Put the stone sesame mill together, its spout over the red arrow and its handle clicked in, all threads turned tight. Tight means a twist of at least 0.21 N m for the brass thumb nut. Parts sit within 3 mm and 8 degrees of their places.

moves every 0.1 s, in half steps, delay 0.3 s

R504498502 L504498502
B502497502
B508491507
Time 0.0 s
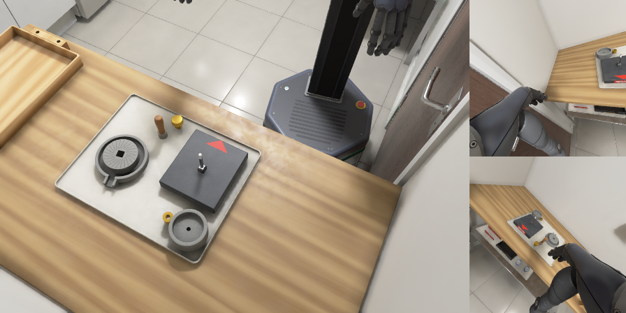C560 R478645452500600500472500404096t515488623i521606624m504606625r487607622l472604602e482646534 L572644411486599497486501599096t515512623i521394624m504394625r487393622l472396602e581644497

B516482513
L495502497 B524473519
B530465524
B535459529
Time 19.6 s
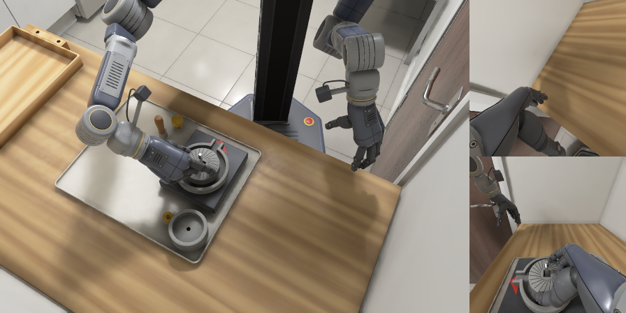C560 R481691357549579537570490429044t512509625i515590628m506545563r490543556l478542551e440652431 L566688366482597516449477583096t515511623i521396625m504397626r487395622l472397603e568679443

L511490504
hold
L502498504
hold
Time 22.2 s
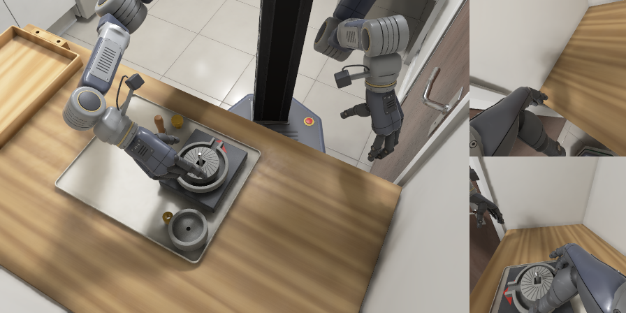C560 R477682352556579526553491416071t515487623i515603625m506544574r490540566l478539559e435651437 L572681368482597516449477583096t515511623i521396625m504396626r487395622l472397603e568677440

R500488480504572498500e487500541
R503492481501570497500
R505496482501568497500
R505500481503568497500
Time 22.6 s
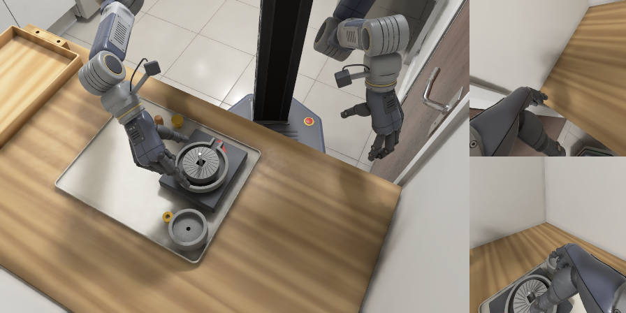C560 R475677347562578497502494400069t515490624i515603625m506544574r490540566l478539559e431655451 L572681368482597516449477583096t515511623i521396625m504396626r487395622l472397603e568677440

R506504478503570497500
R505508476501572497500
R505512476501572497500e560538443
R506518478501572497500e558524433
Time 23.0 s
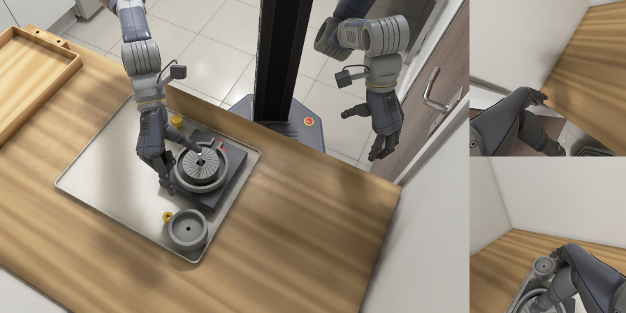C560 R476676342554577467453496412069t515490624i515603625m506544574r490540566l478539559e433658453 L573681368482597516449477583096t515511623i521396625m504396626r487395622l472397603e568677440

R506524478501568497500e558512429
R505528481502560499500e555502432
R506530484502552499500e550496439
R505530487499544498500
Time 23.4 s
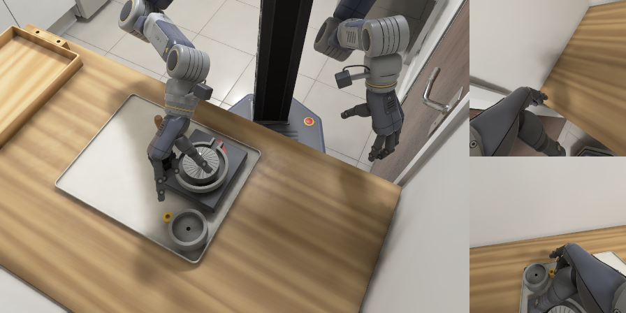C560 R476678335533576444415498447069t515490624i515603625m506544574r490540566l478539559e445666443 L573681368482597516449477583096t515511623i521396625m504396626r487395622l472397603e568677440

R506530489499534498500
R504524489500520500500
R502518490
R499510494
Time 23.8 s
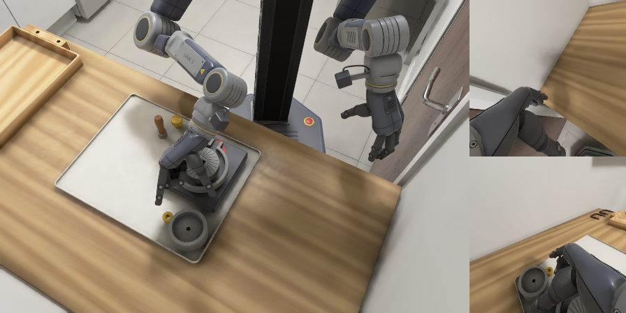C560 R476685331510576436401500484069t515490624i515603625m506544574r490540566l478539559e456667430 L573681368482597516449477583096t515511623i521396625m504396626r487395622l472397603e568677440

hold
hold
R503504492
R504512483502500499500
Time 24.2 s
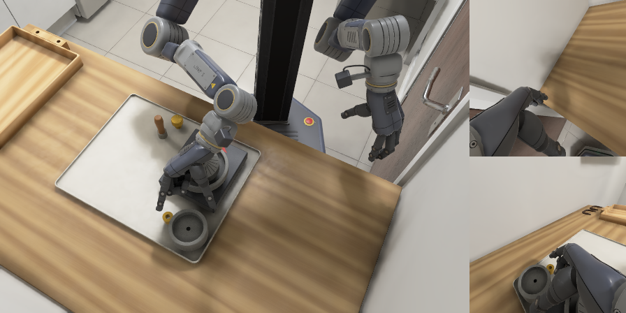C560 R476689328504576435400500493069t515490624i515603625m506544574r490540566l478539559e459666427 L573681368482597516449477583096t515511623i521396625m504396626r487395622l472397603e568677440

R505522481
R504530483
R502530484
R504524483
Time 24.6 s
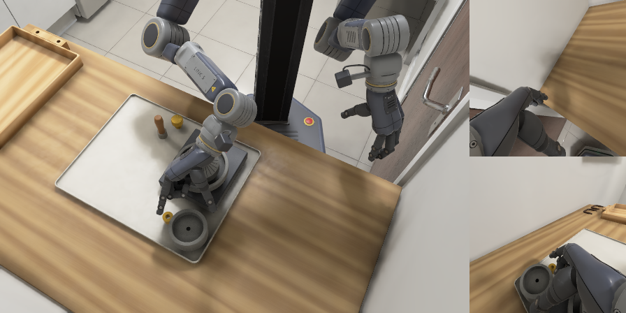C560 R476691326505577436400500493069t515490624i515603625m506544574r490540566l478539559e460666426 L573681368482597516449477583096t515511623i521396625m504396626r487395622l472397603e568677440

R503516486
R503510492e502492490
R501504497
hold
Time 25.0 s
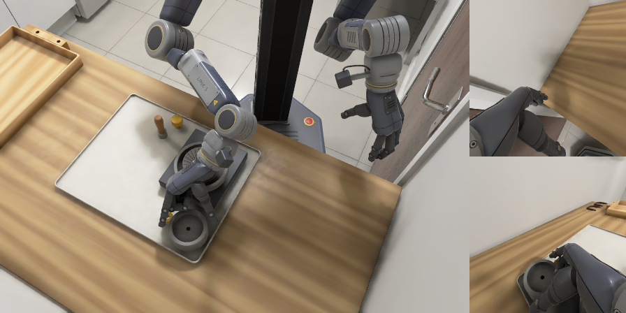C560 R477697322505577436400500493069t515490624i515603625m506544574r490540566l478539559e463666424 L573681368482597516449477583096t515511623i521396625m504396626r487395622l472397603e568677440

hold
hold
hold
Rt500504501i500494501
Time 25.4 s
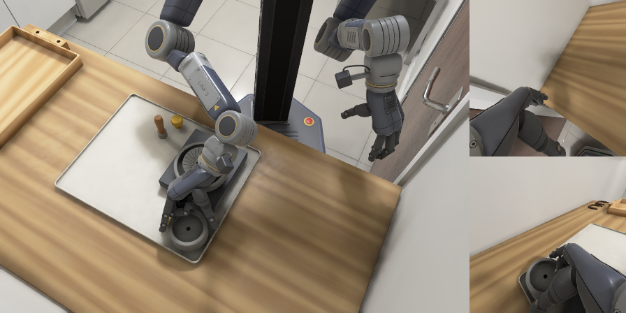C560 R477699320505577436400500493069t515490624i515603625m506544574r490540566l478539559e463665423 L573681368482597516449477583096t515511623i521396625m504396626r487395622l472397603e568677440

Rt500505501
Rt500506500i500494500
Rt500504500i500496500
Rt500504500i500496500
Rt500505500i500499500
hold
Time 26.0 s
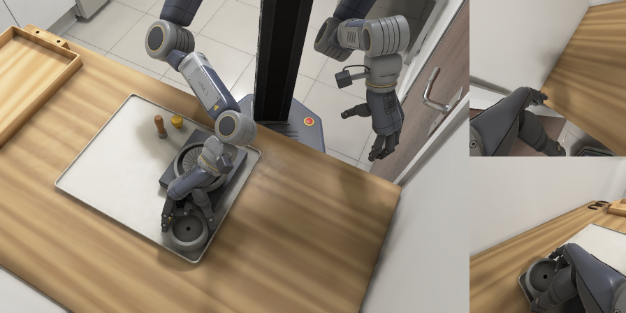C560 R477699320505577436400500493060t515495625i515597626m506544574r490540566l478539559e463665423 L573681368482597516449477583096t515511623i521396625m504396626r487395622l472397603e568677440

Rt500515501i500484501m500500499r500500499l501500499
Rt501531500i502466499m500500497r500500497l501500497
Rt502544495i503453493
Rt503545495i504455493m500500497r500500497
R503486503t502546494m500500497r500500497l500500498
R502468504m500500497l500500498
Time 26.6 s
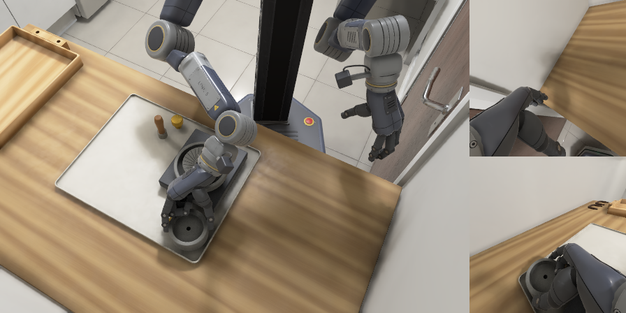C560 R477699320505577436400500493054t515500625i515593626m506544573r490540565l479539558e463665423 L573681368482597516449477583096t515511623i521396625m504396626r487395622l472397603e568677440

R502442505m500500497r500500497l500501498
R503424516
R506414534500498500500t506546493m500500497r500501497l500501498e480486500
R509412551e477488503
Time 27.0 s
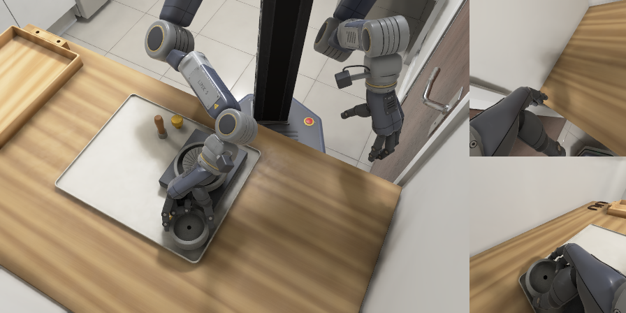C560 R477697320505577436400500493053t513500625i516591626m506544569r490540561l479540555e463664422 L573681367482597516449477583096t515511623i521396625m504396626r487395622l472397603e568677440

R509420566m500500497l500501498e479496511
R512432578t506545494r500501498l500501498e483504516
R514446583e485510522
R514458583500498500500m500501498r499501499e488514523
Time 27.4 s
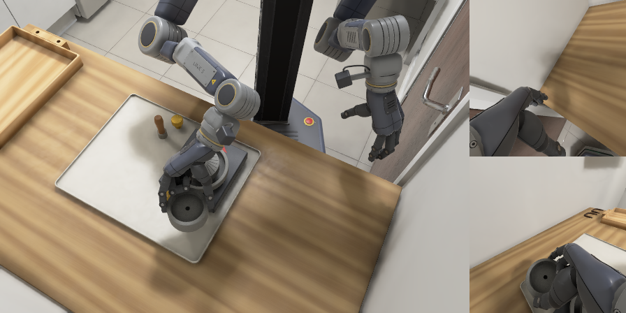C560 R478680327505577436400501492052t514500625i516592626m506544566r490541558l478541553e459662423 L573681368482597516449477583096t515511623i521396625m504396626r487395622l472397603e568677440

R513474579e492516526
R512488571m500501499r499502500e494518527
R510502557e496518526
R507512541
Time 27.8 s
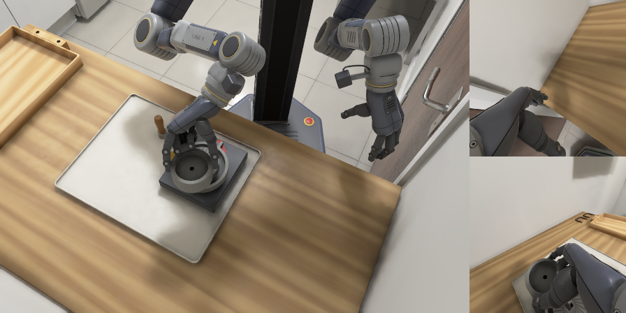C560 R481667346506577436400501491053t515500625i516591626m506544563r490541556l478542551e455665429 L573681368482597516449477583096t515511623i521396625m504396626r487395622l472397603e568677440

R506516524
R504514509
R502508504
hold
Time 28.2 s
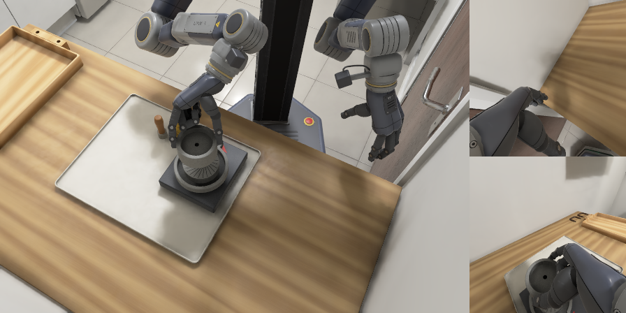C560 R482668356506577436400501491053t515500625i516591626m506545562r490543556l478542551e455668433 L573681368482597516449477583096t515511623i521396625m504396626r487395622l472397603e568677440

hold
hold
R503500503
R503506503503498501500t505546493r500500499
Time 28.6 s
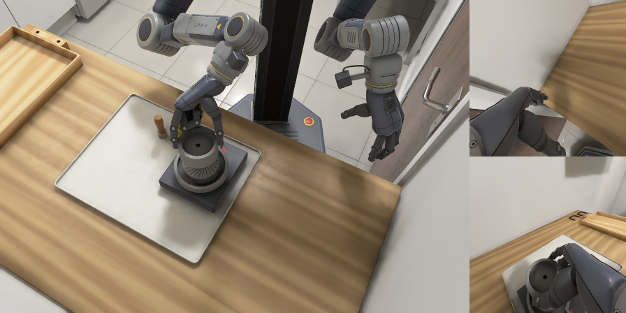C560 R482671357506577436400501491053t515500625i516591626m506545562r489543556l478542551e455670435 L573681368482597516449477583096t515511623i521396625m504396626r487395622l472397603e568677440

R502508504
R502504504
R502500504
hold
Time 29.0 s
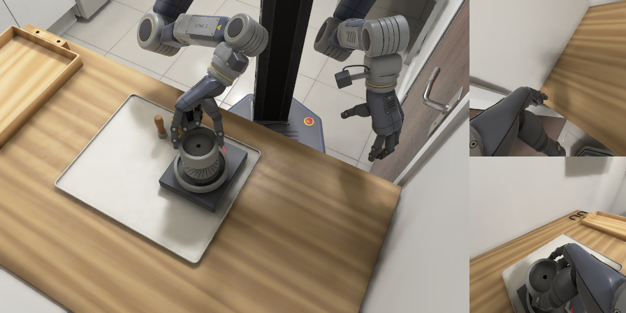C560 R483672357506578437400501491053t515500625i516591626m506545562r490543556l478542551e455670436 L573681368482597516449477583096t515511623i521396625m504396626r487395622l472397603e568677440

hold
hold
R502496504500502500500
hold
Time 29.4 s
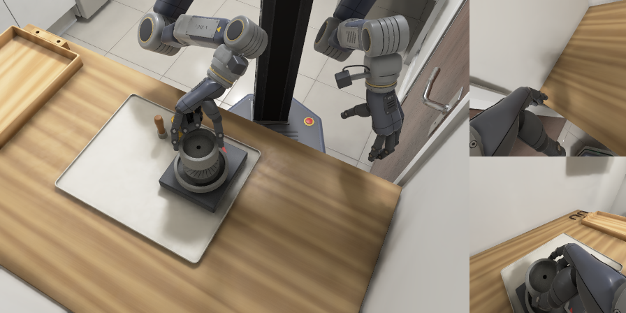C560 R482673357506578438400500490053t516500625i516592626m506545562r490543556l478542551e455671436 L573681368482597516449477583096t515511623i521396625m504396626r487395622l472397603e568677440

R502498504503500501500
hold
R502498504
R502500504
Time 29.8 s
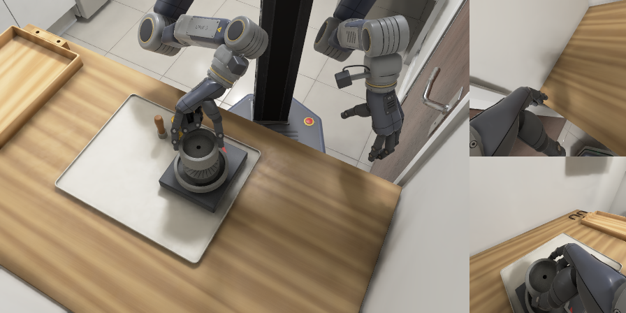C560 R482673357506578438400501491053t516500625i516592626m506545562r490543556l478542551e456671436 L573681368482597516449477583096t515511623i521396625m504396626r487395622l472397603e568677440

R502504504501502502500
R502508504
R503510503500500500500
R502512504
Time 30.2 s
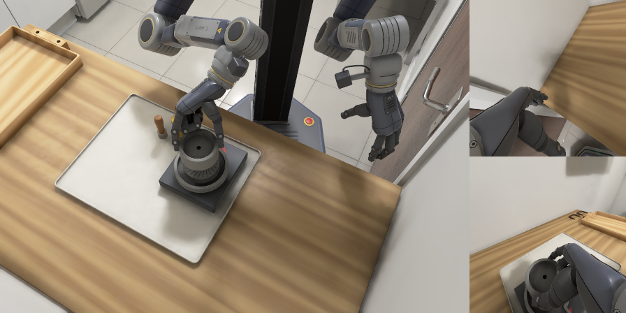C560 R482674357506579439400500491053t516500625i516592626m506545562r490543556l478542551e456671436 L573681368482597516449477583096t515511623i521396625m504396626r487395622l472397603e568677440

R502512504e496502506
R502508504
R501502502
hold
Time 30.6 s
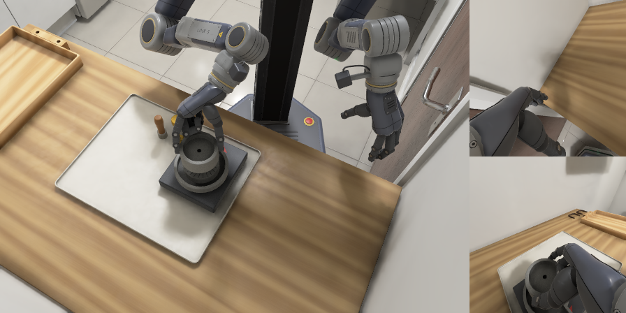C560 R482677357505579439400500492053t516500625i516592626m506545562r490543556l478542551e456672437 L573681368482597516449477583096t515511623i521396625m504396626r487395622l472397603e568677440

hold
hold
R502508504
R502520504
R502522504
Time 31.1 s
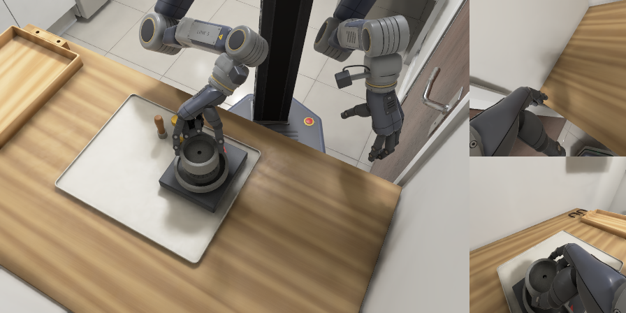C560 R482679357505579439400500492053t516500625i516592626m506545562r490543556l478542551e456672438 L573681368482597516449477583096t515511623i521396625m504396626r487395622l472397603e568677440

R502518504
R502508504
hold
hold
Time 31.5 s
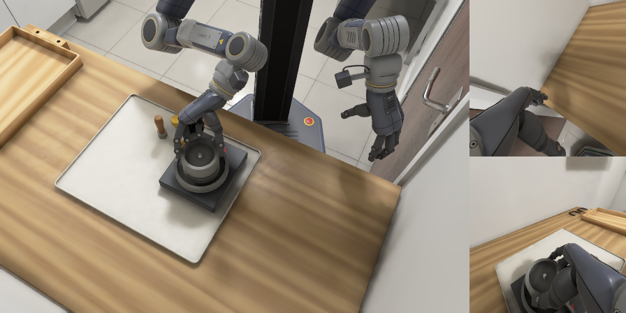C560 R482683357505579439400500492053t516500625i516592626m506545562r490543556l478542551e456674440 L573681368482597516449477583096t515511623i521396625m504396626r487395622l472397603e568677440

R502500504t502535498i501466497
Rt500512501i500488501
Rt500499500i500501500
Rt500499500i501502500
R503500501t500498500i501503500
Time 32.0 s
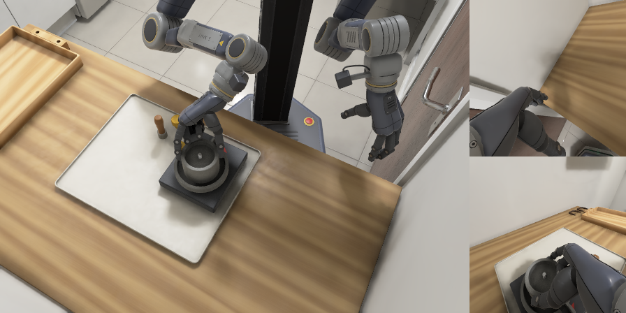C560 R482684357505579439400500492054t518500625i515592626m506545562r490543556l478542551e457674442 L573681368482597516449477583096t515511623i521396625m504396626r487395622l472397603e568677440

Rt500497500i500504500
Rt499493499i500509499m500499505r500498504l500498504
Rt498495499i499507499m500498507r500499504l500499503
Rm500499508r500498507l501498506
Rt499499500m500500506l501499504
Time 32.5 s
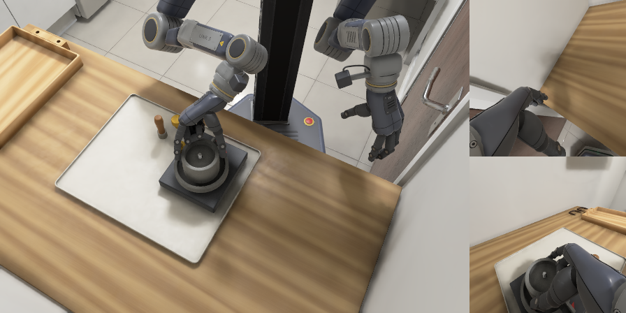C560 R483684357505579439400500492063t517494624i516599625m506545563r490542557l478541551e457674441 L573681368482597516449477583096t515511623i521396625m504396626r487395622l472397603e568677440

Rm500500505r500500503l500500503
Rm500500503r500500502l500500502
R502496504r500500502
R501488506
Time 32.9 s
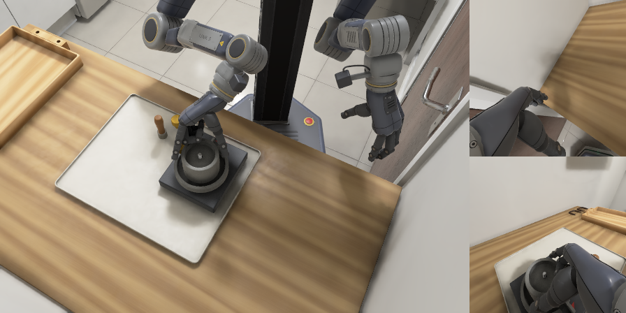C560 R483684357505579439400500492068t515490624i515603625m506544572r490541563l479539557e457674441 L573681368482597516449477583096t515511623i521396625m504396626r487395622l472397603e568677440

R500478509r500500502l501500501
R499468513e491488489
R501462517
R500464515
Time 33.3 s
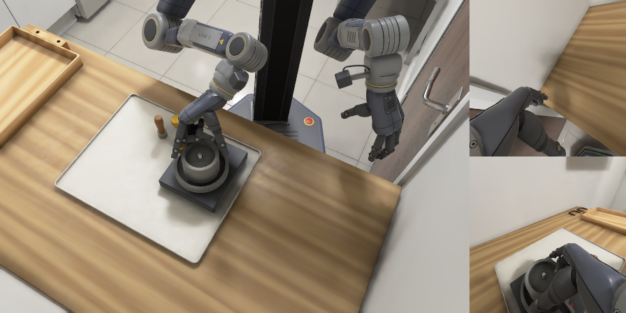C560 R482683358505579439400500492068t515491624i515603625m506543574r490541565l478539559e457674441 L573681368482597516449477583096t515511623i521396625m504396626r487395622l472397603e568677440

R501472513
R501484508
R502494504
hold
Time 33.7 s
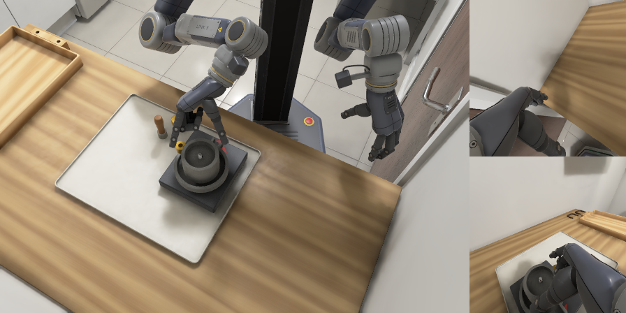C560 R482675360505579439400500492068t515491624i515603625m506543574r490541566l479539559e455672439 L573681368482597516449477583096t515511623i521396625m504396626r487395622l472397603e568677440

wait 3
R501498502
hold
hold
R496498517500502500500t500509501i500490501
R489498535498506501500t500513501i500487501
R482500558498508501500t500512500i500487500e493516540
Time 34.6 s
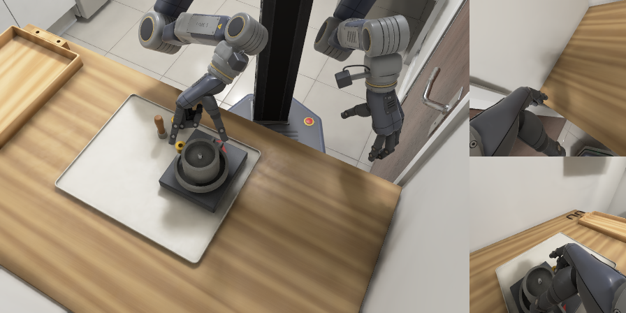C560 R482674361505579439400500492068t515491624i515603625m506543574r490541566l479539559e455672438 L573681368482597516449477583096t515511623i521396625m504396626r487395622l472397603e568677440

R477504578497510499500t500509499i500490499e491520559
R471508593497510499500t500509500i500489500e503532586
R467510599498510501500t500512500i500495500e507532606
R466514598498510501500t500505500i500495500e494512605
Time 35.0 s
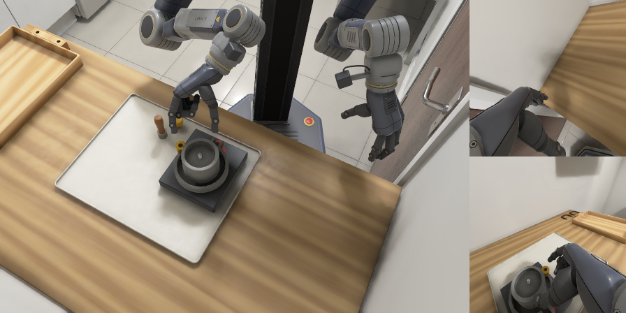C560 R479674370502578438400500496048t516504625i515589626m506543574r490541566l479539559e455674444 L573681368482597516449477583096t515511623i521396625m504396626r487395622l472397603e568677440

R469520590498510501500t500503500i500496500e467488595
R473532577500510500500t500502500e448468582
R474542566500510500500
R482548543500508500500i500497500
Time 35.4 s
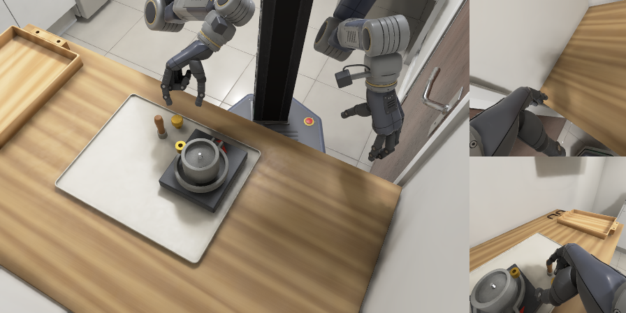C560 R472677391498577436400500503033t516513625i515580625m506543574r490541566l479539559e454679465 L573681368482597516449477583096t515511623i521396625m504396626r487395622l472397603e568677440

R489548520502506499500t500508499i501491499m500500498r500500498l500500499e472474521
R496538502t500501500i500501500m500500501r500499500l500500501e483486501
R499524492m500500501e496498495
R501510493i499505500r500500501l500500501
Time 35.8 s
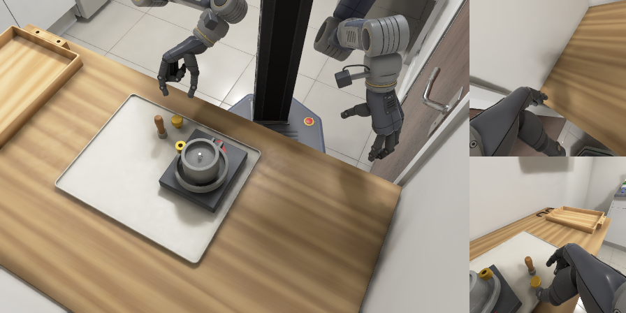C560 R467686402494576436400500510029t515516625i515576625m506543574r490541566l479539559e443671480 L573681368482597516449477583096t515511623i521396625m504396626r487395622l472397603e568677440

hold
hold
hold
R499506494
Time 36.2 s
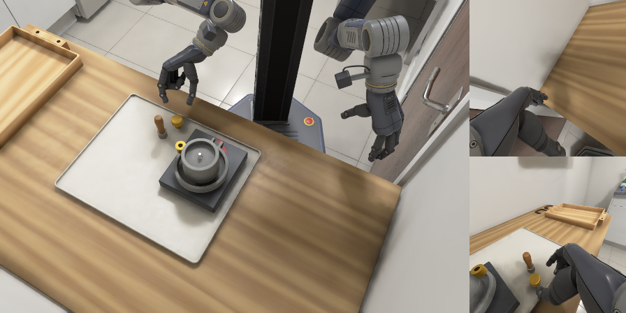C560 R466691401494577436401501511029t515517625i515577625m506543574r490540566l478539560e441669480 L573681368482597516449477583096t515511623i521396625m504396626r487395622l472397603e568677439

R499514483
R500522480498500501500
R501530482
R501530482
R499524483
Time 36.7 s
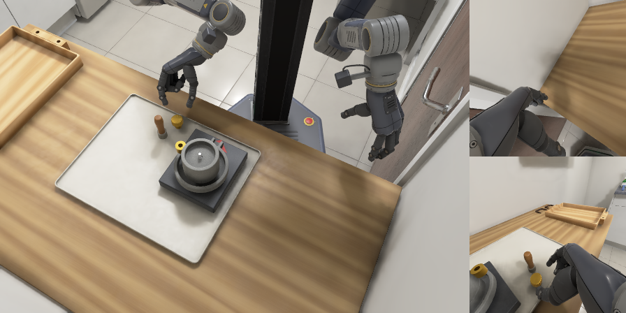C560 R466693399494577437401501511029t515516625i515577625m506543574r490540566l478539560e442670480 L573681368482597516449477583096t515511623i521396625m504396626r487395622l472397603e568677439

R499518487
R500512491
R500506496
hold
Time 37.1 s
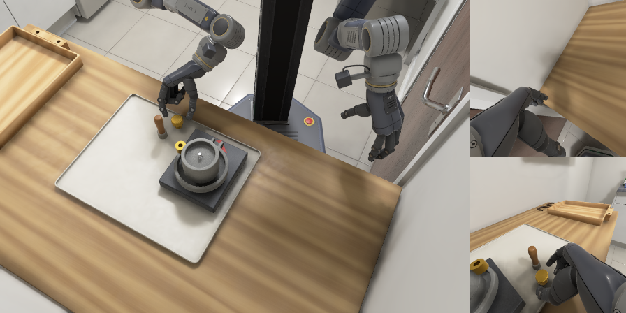C560 R465699394493576436401500511029t515516625i515577625m506543574r490540566l478539560e443671479 L573681368482597516449477583096t515511623i521396625m504396626r487395622l472397603e568677439

hold
hold
Rt500507500i500496501
hold
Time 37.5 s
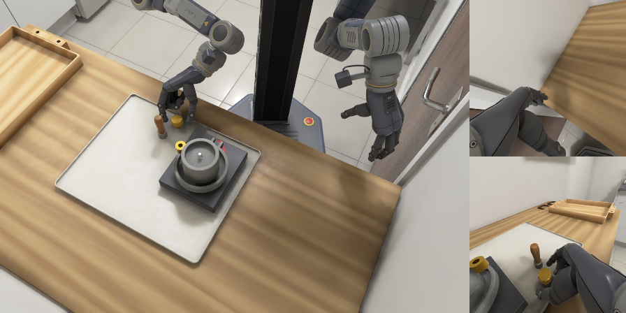C560 R465701393493577436401500511029t515516625i515577625m506543574r490540566l478539560e444672478 L573681368482597516449477583096t515511623i521396625m504396626r487395622l472397603e568677439

Ri500495500
Rt500505500i500493500
Rt500505500i500493500
Ri500494500
Rt499505500i500493500
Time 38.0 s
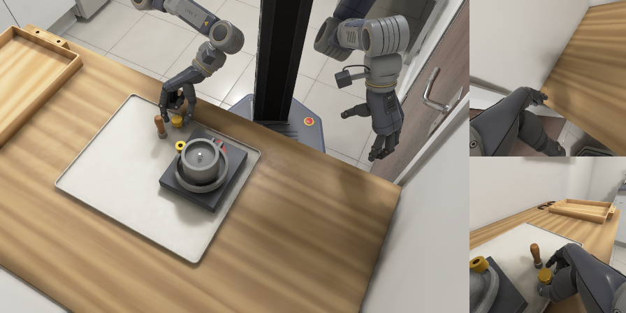C560 R465701393493577436401500511020t515523625i515573626m506543574r490540566l478539560e444672478 L573681368482597516449477583096t515511623i521396625m504396626r487395622l472397603e568677439

Rt500505499i501493499
Rt501515496i502485496m500500497r500500498l501500498
Rt502524492i504477491r500500497l501500497
R503490501501498502500t502527491i504475490m500500497
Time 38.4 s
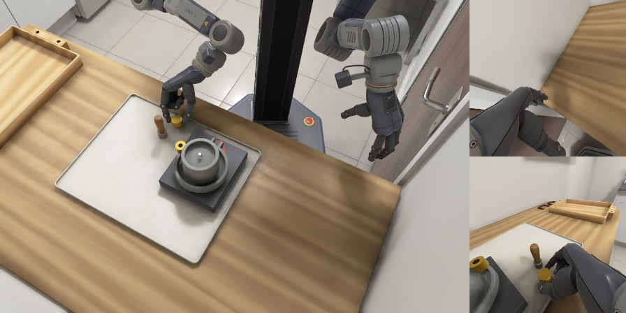C560 R465701393493576436401500511014t515526625i515567626m506543574r490540566l478539560e444672478 L573681368482597516449477583096t515511623i521396625m504396626r487395622l472397603e568677439

R503474501t502528490i504473490m500500497r500500497l501500497
R504450498500494500500m500500497r500500497
R507428490500484500500t503528490m500500497l501500498
R513418475498476501500t503527490m500500497r500500497l500500498
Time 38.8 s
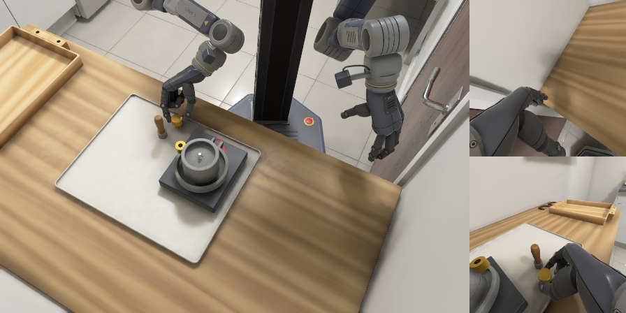C560 R465699393493577436400500510012t515527625i515565625m506544571r490540563l479539557e444672478 L573681368482597516449477583096t515511623i521396625m504396626r487395622l472397603e568677439

R521416458498468501500e493496464
R526424445500464500500m500500497r500501497l500500498e490496452
R528438440500462500500e489490450
R529452437498462501500i505473489m500500497r500501498l500501498e484484453
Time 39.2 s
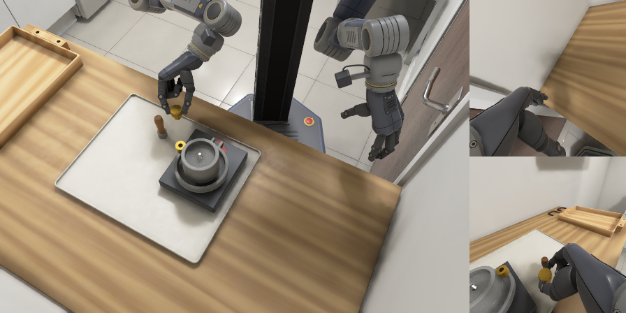C560 R467684388502577436400500496012t515528624i515566626m506544567r490540560l479539554e443672476 L573681368482597516449477583096t515511623i521396625m504396626r487395622l472397603e568677439

R528462435498462501500e480476454
R528470435497462499500e479474461
R529478437497462499500m500501499r500501499l500501499e479472468
R525488443499466498500
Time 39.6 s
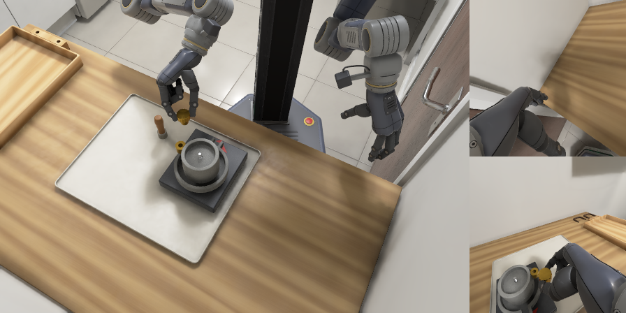C560 R474672375520577440405500468012t515528624i516566626m507544564r490541558l479540552e441669465 L573681368482597516449477583096t515511623i521396625m504396626r487395622l472397603e568677440

R519496454500470500500
R515504465498474501500t504527491i503473490r499501499
R509510476498478501500
R504514489500486500500
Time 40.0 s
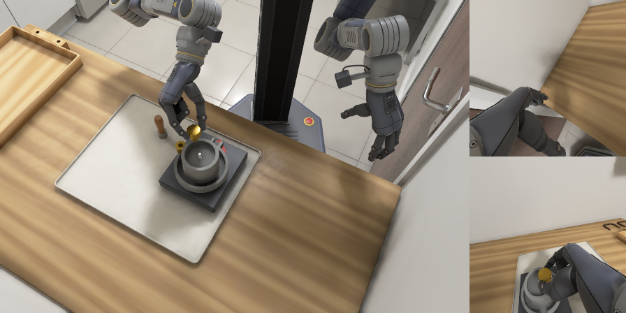C560 R480668361537577448418501443012t515528624i517566626m507545563r490542556l478541551e436664457 L573681368482597516449477583096t515511623i521396625m504396626r487395622l472397603e568677440

R501516497500492500500e496498511
R503512501e497500508
Re500502504
R502500504t505527490r500501500l500501500
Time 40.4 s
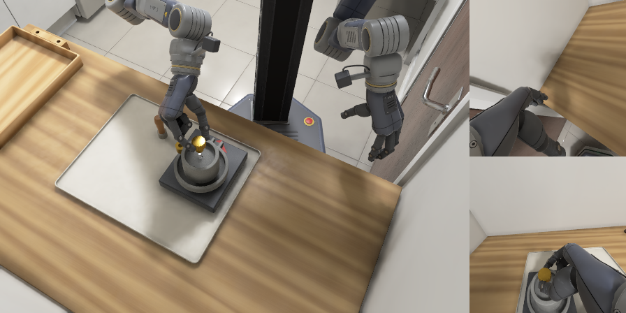C560 R482671357543577453427500432012t515528625i518566626m507545563r490542556l478541551e435662456 L573681368482597516449477583096t515511623i521396625m504396626r487395622l472397603e568677440

hold
hold
R501500502501500497500
R501502502503500497500
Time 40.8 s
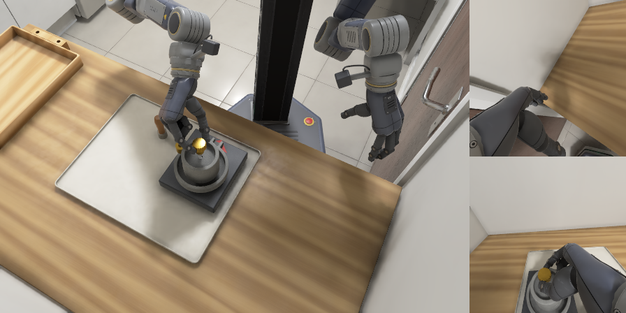C560 R482673357544577454427500431012t516528625i518566626m507545563r490543556l478542551e435662458 L573681368482597516449477583096t515511623i521396625m504396626r487395622l472397603e568677440

R501504502504500498500
R501504502504500498500
R500506500505500498500
R499504503t505527490
